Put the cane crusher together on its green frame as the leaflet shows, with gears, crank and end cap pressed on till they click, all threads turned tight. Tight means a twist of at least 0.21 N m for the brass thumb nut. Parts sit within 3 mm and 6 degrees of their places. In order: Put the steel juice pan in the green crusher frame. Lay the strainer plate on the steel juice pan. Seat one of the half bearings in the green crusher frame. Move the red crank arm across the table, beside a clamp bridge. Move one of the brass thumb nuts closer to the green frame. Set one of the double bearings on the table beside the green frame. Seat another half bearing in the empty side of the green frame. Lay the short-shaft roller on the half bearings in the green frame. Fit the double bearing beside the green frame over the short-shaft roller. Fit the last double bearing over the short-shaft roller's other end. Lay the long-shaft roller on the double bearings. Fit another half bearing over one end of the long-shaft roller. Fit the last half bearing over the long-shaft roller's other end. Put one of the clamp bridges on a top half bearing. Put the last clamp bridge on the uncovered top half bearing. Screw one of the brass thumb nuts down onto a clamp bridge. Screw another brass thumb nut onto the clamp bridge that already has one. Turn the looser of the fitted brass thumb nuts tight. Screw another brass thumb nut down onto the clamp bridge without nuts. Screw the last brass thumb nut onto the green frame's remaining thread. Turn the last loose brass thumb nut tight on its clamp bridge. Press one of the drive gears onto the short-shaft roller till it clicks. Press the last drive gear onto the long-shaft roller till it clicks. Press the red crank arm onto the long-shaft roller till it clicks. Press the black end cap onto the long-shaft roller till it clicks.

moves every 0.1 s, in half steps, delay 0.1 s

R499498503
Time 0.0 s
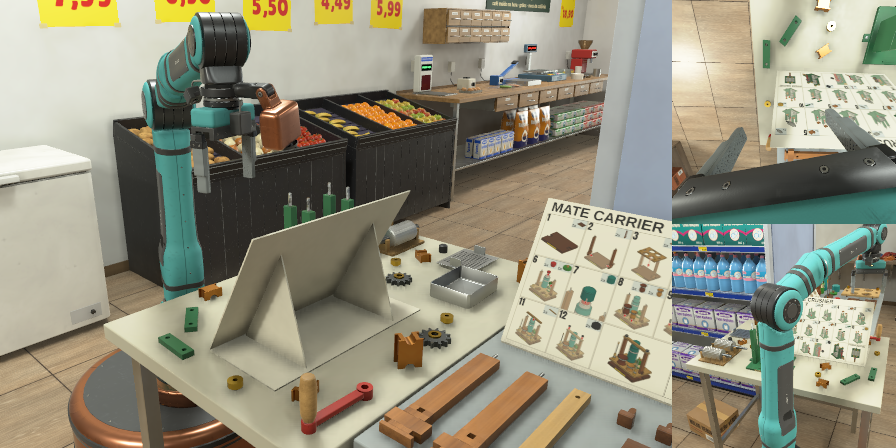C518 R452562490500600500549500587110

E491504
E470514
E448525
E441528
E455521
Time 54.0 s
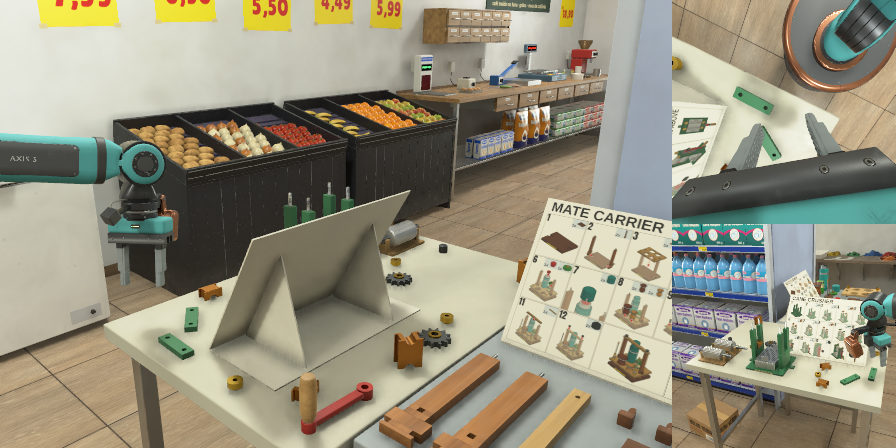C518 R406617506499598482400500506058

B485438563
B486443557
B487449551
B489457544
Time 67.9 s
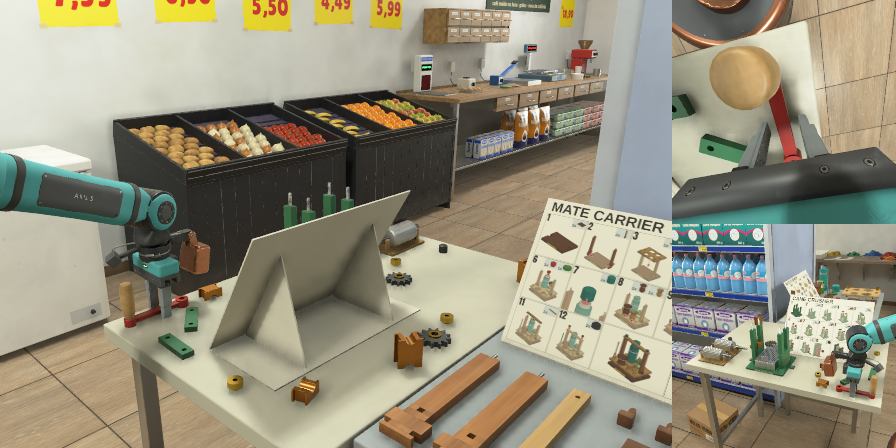C518 R403645533500600500428500569040

R499460499
R500424497
R499396496500500500504
R502382490
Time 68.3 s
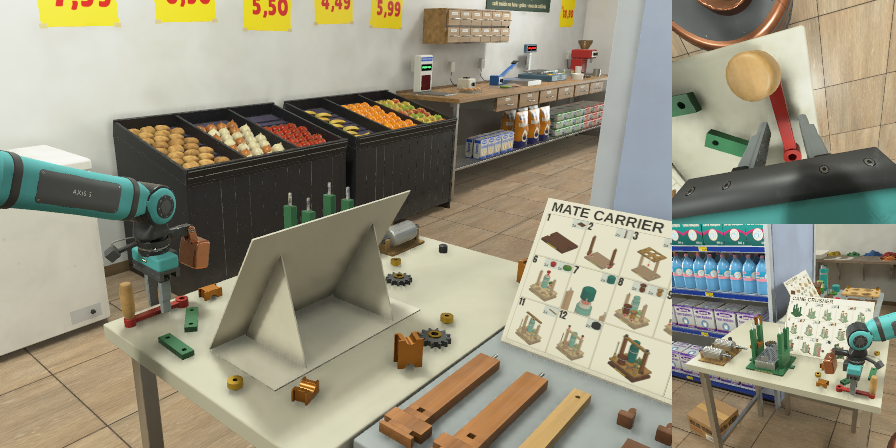C518 R403641533500600500428500569040

R503388480
R510410452501498501500
R516432421503494506500
R520454396508486514500
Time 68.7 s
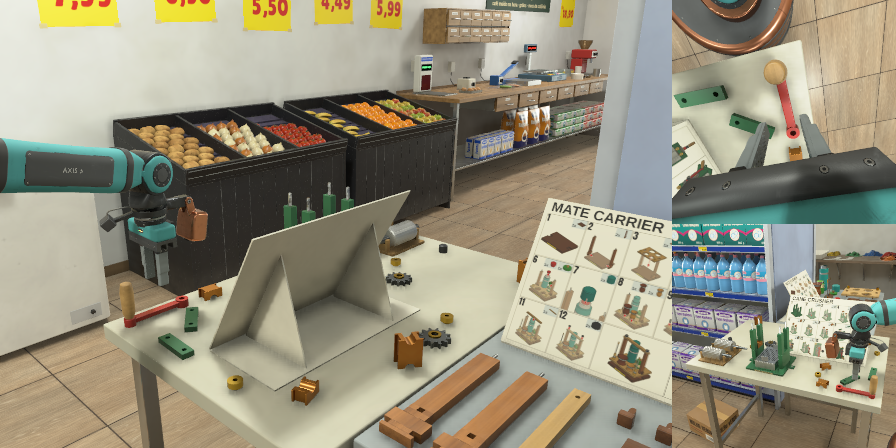C518 R404624531500600500427500569044

R521472382513478523500
R520484382518472526500
R519490389525470523500
R518494397529472521500
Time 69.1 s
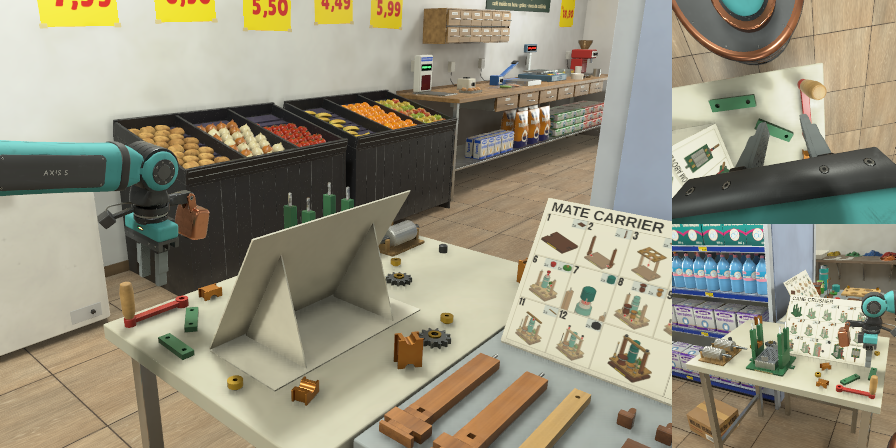C518 R407618514489599506422488561044

R519496403533474515500
R522498409534476509500
R522498412537478503500
R525500416538478500500
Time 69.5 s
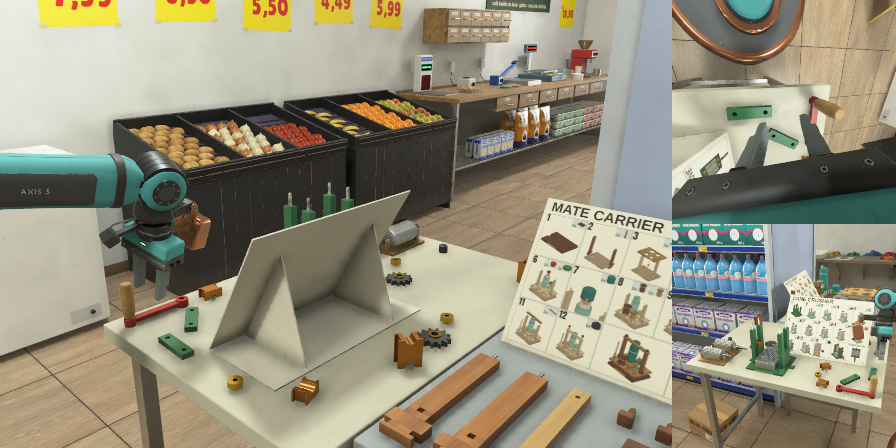C518 R410618499478595520416471546044

R528500417539480494500
R533502420539482490500
R537502422539484485500
R545506424541484478500
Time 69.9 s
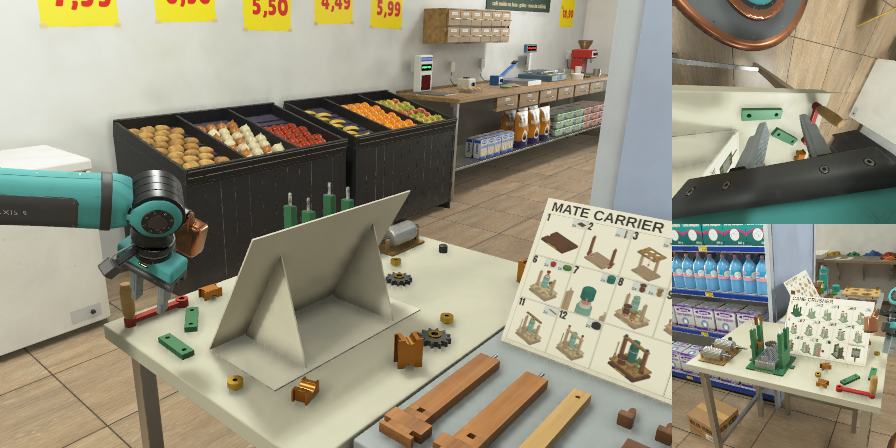C518 R414617486476590537411464529044

R554508425542486472500
R563512426541488466500
R577516424542490455500
R599522422544490445500
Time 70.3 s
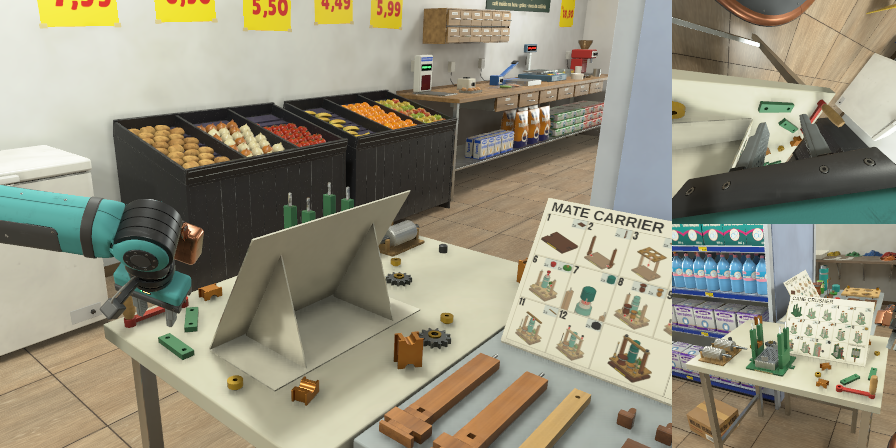C518 R422618475484581556405471514044

R618532422538494445500
R630542424524496458500
R626550433
R611554451503500490500
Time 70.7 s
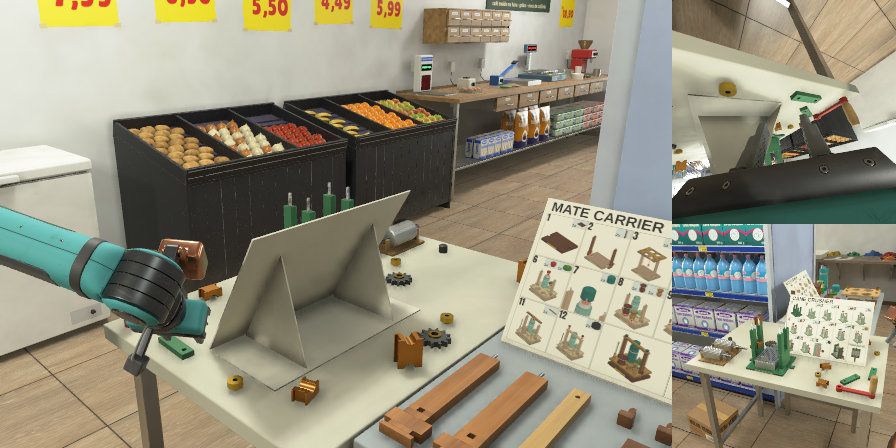C518 R437622464501570572400495506044

R585552475
R554548499
R529536510
hold
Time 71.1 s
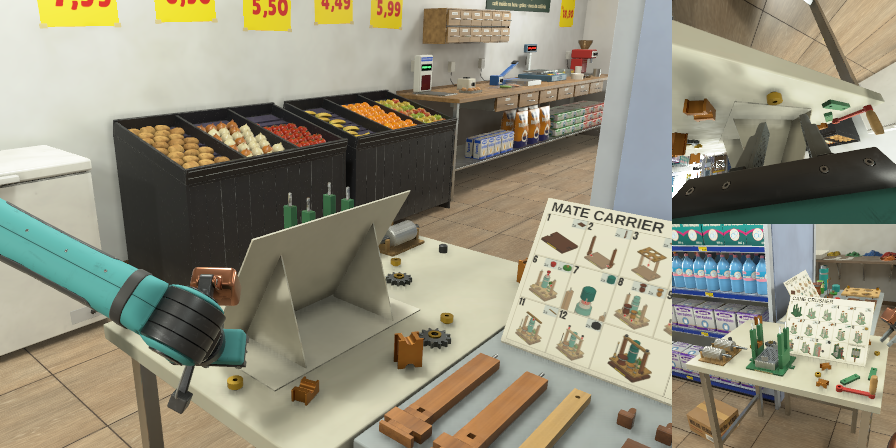C518 R453630458504568573400500506044

R504508504
R500502500
hold
hold
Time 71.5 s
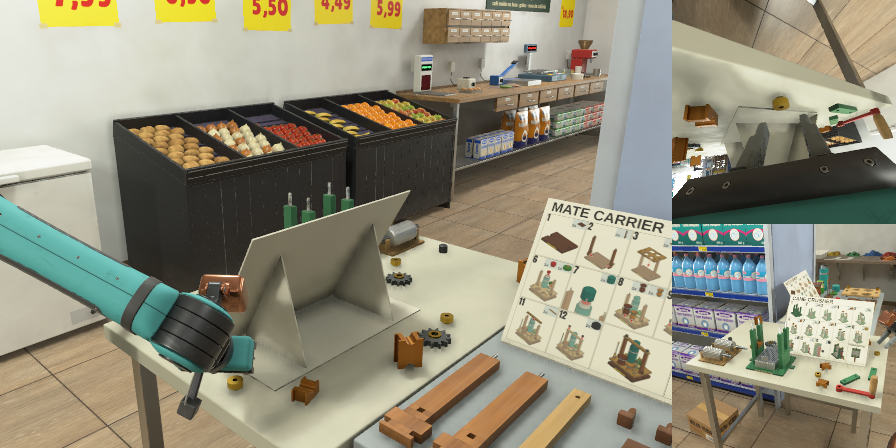C518 R454633460504568573400500506044

hold
R500512506
R501526514502498500500
R501542524
R502550528
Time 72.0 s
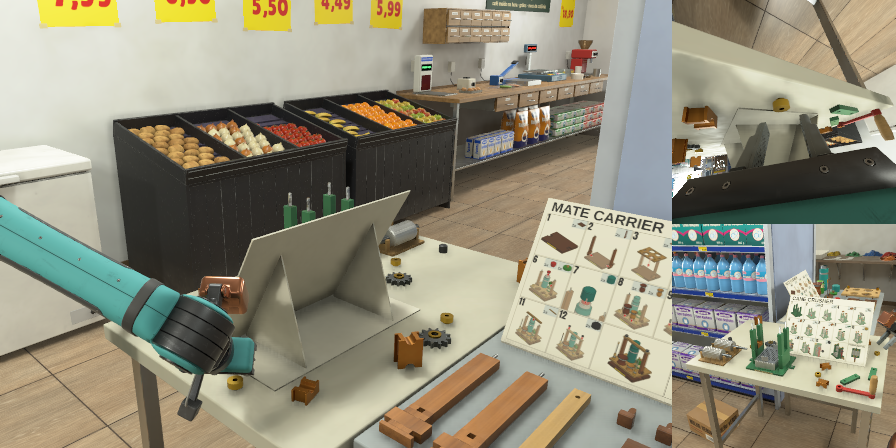C518 R454635460504568573400500506044

R501544524
R501532518
R499518510
hold
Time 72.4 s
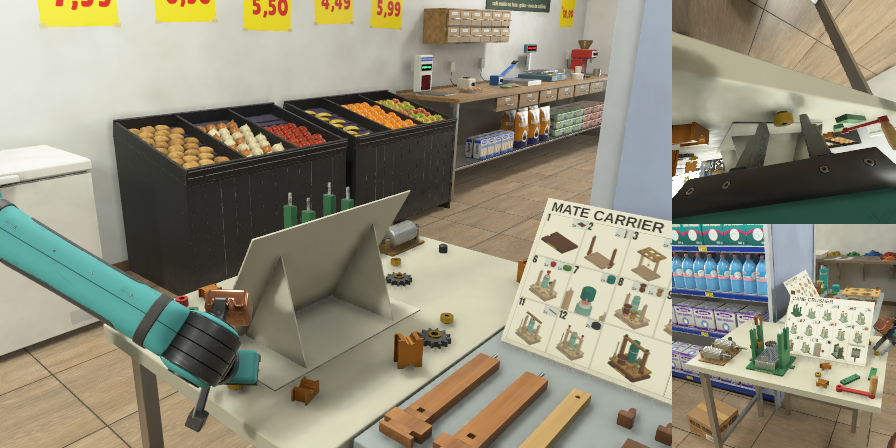C518 R455642465504568573400500505044

hold
R498500498500500498460
R500498498500500500460
R500498498500500500460
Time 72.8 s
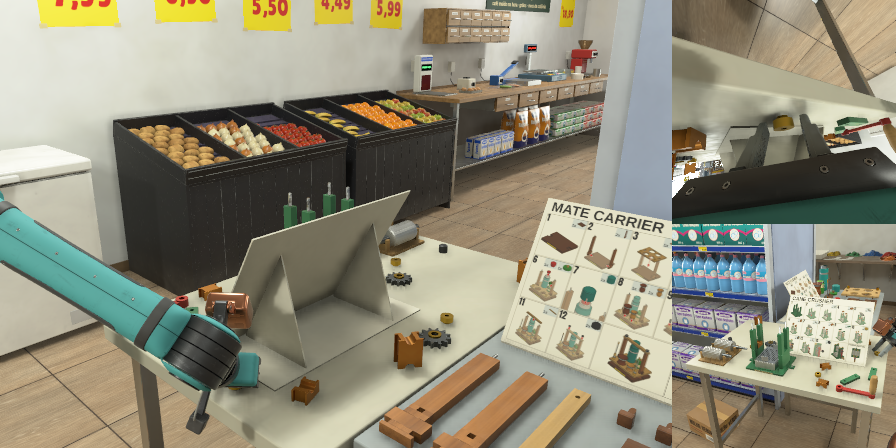C518 R455643465504568573400500505040

hold
R498496498
R498488494
R497478486
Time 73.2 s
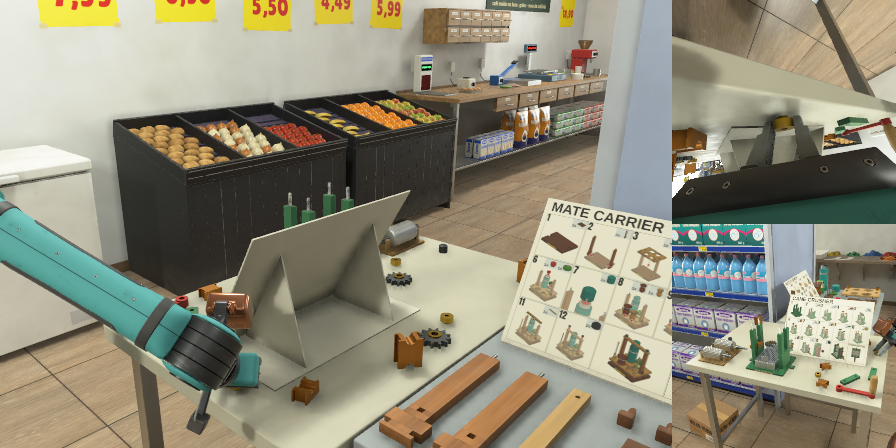C518 R455643465504568573400500505027

R497458476
R496442466
R494438468
R497448472
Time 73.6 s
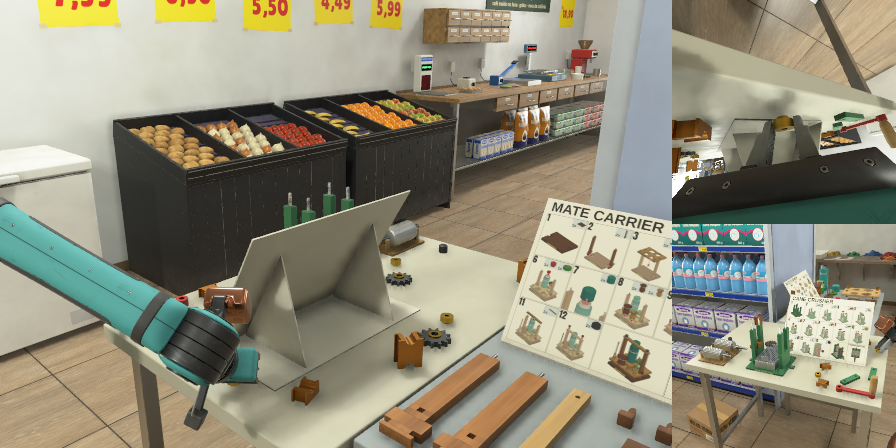C518 R455639462504568573400500505027

R497466482
hold
hold
hold
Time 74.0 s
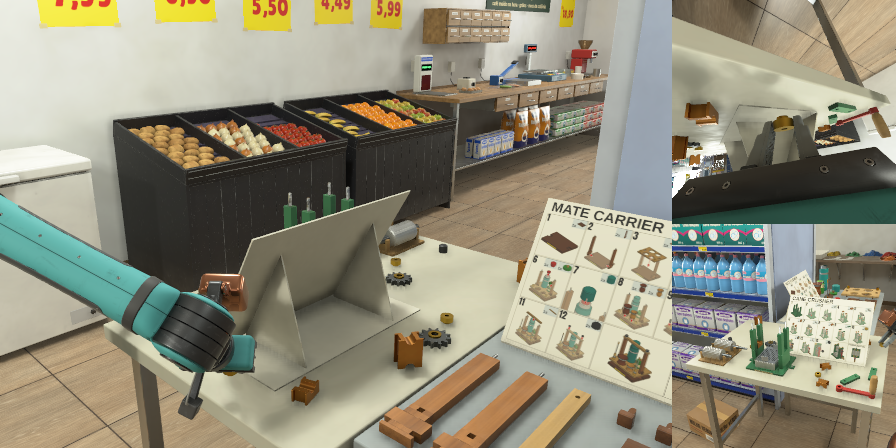C518 R455632459504568573400500505027

R498498498
hold
R498496496
R495486490498502500500
R491472482
R479452485496504500500
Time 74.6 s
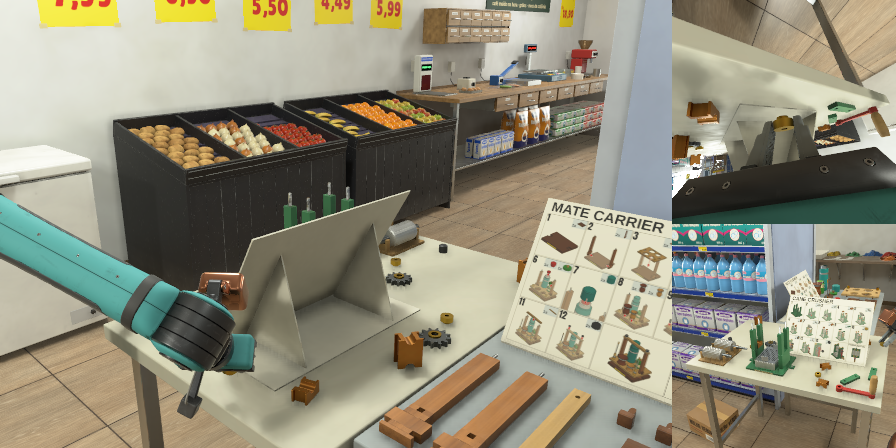C518 R454632459504568573400500506027

R464434496494506500500
R441418522494508500500
R425410548492508501500
R422412577494508501500
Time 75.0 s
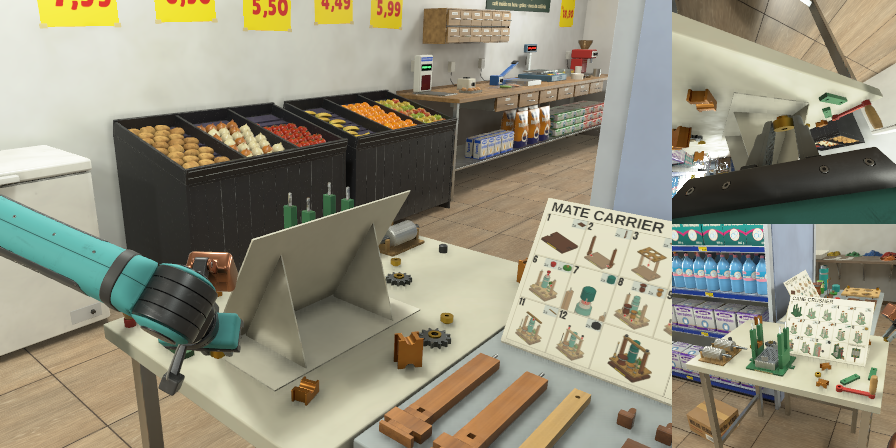C518 R449622459506570571400499509027

R427420597494510501500
R444438613496510500500
R460454622496510500500
R477470626498510500500
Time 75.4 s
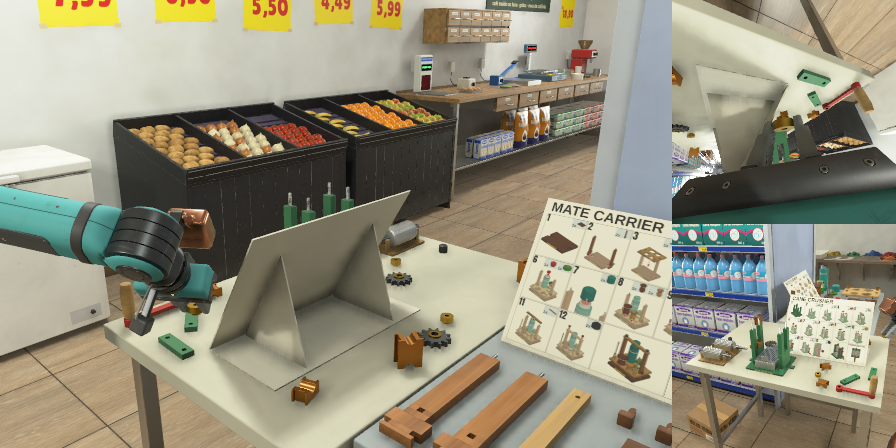C518 R438610474509574567401499514027

R491480631500510500500
R499490634502510498500
R508498639502510498500
R515508642502510498500
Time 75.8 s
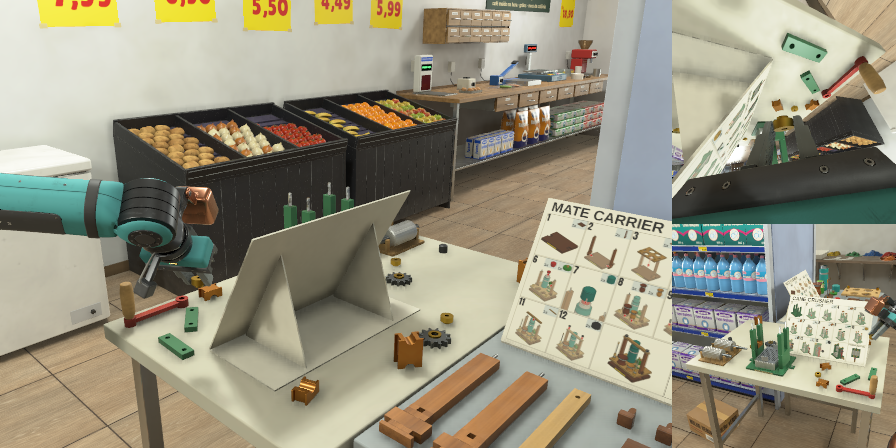C518 R436608494513575565402500519027

R525520644504510497500
R534532644505512497500
R542544642505512497500
R551554638506512499500
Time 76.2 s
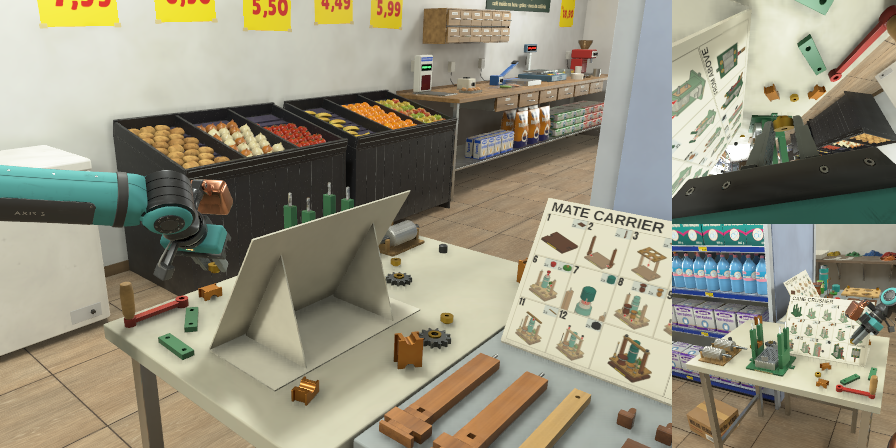C518 R440611516517574565403501525027

R558564629508510498500
R564574623508510498500
R568580615510510497500
R567584607510512497500
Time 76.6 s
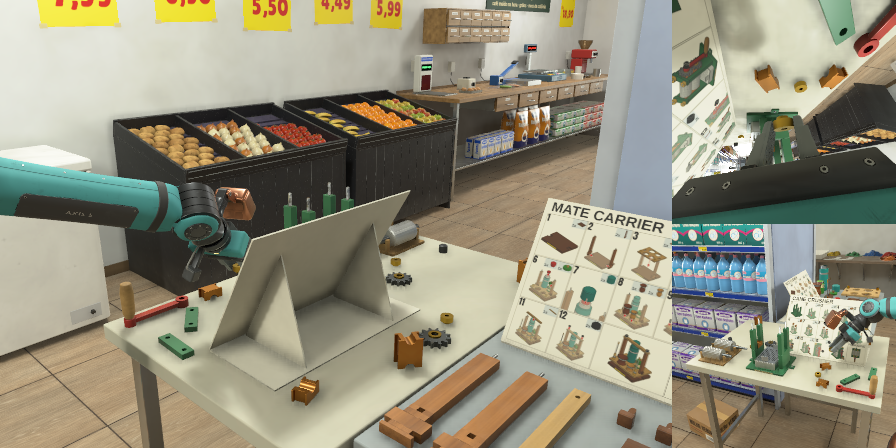C518 R449621536522572566405501531027

R561586596510510497500
R549586576508510497500
R533586550506506498500
R519576527
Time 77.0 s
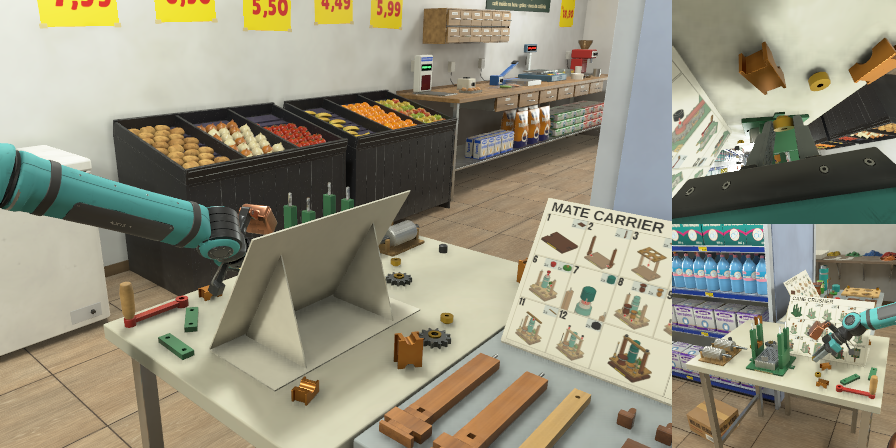C518 R458634551526569568407500536027

R508558510
R503538503
hold
hold
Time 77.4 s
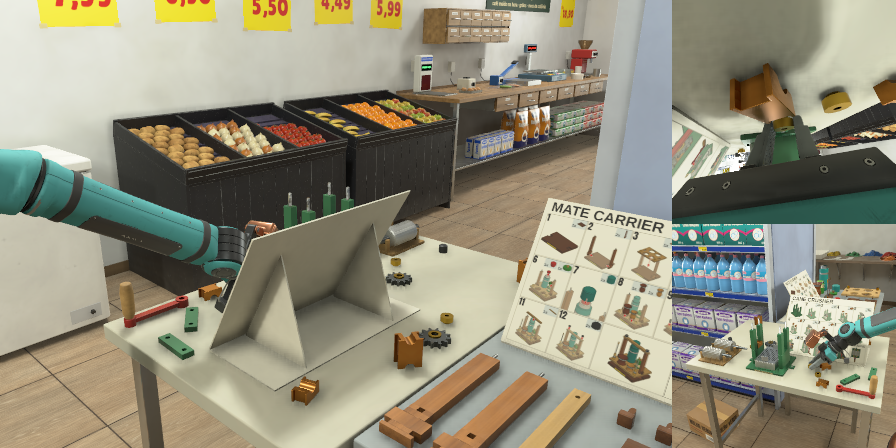C518 R460643553527568568407500537027

hold
hold
R497498499500500500511
hold
hold
